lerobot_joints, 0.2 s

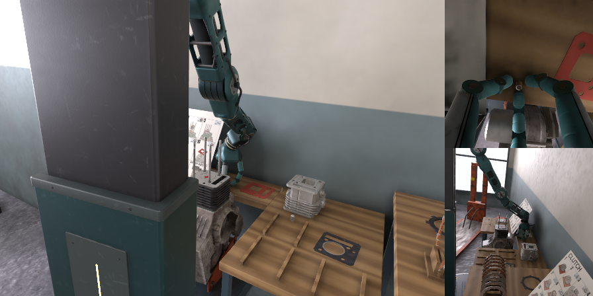R joints 5 25 34 48 -52 85, 496 28 17, 0 0 -100, -48 -88 0, 24, tips 0 -20 152, 17 10 152, -18 10 153. Torso joints 831. Base. Camera -437 -292 485, 89 33 -32, 36 -93 4
{"j1.pos": 5.1, "j2.pos": 25.2, "j3.pos": 33.9, "j4.pos": 48.3, "j5.pos": -52.1, "j6.pos": 85.3, "grip.pos": 16, "thumb_x.pos": 0.0, "thumb_y.pos": -19.9, "thumb_z.pos": 152.2, "index_x.pos": 17.4, "index_y.pos": 10.0, "index_z.pos": 152.3, "middle_x.pos": -17.7, "middle_y.pos": 10.2, "middle_z.pos": 152.6, "t1.pos": 831.4, "forward.pos": 0.0, "left.pos": 0.0, "turn_left.pos": 0.0}

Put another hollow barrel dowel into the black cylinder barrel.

{"j1.pos": 5.1, "j2.pos": 25.2, "j3.pos": 33.9, "j4.pos": 48.3, "j5.pos": -52.1, "j6.pos": 85.3, "grip.pos": 15, "thumb_x.pos": 0.0, "thumb_y.pos": -17.9, "thumb_z.pos": 152.2, "index_x.pos": 15.5, "index_y.pos": 9.2, "index_z.pos": 152.4, "middle_x.pos": -15.3, "middle_y.pos": 8.8, "middle_z.pos": 152.7, "t1.pos": 831.4, "forward.pos": -0.2, "left.pos": 0.0, "turn_left.pos": 0.0}
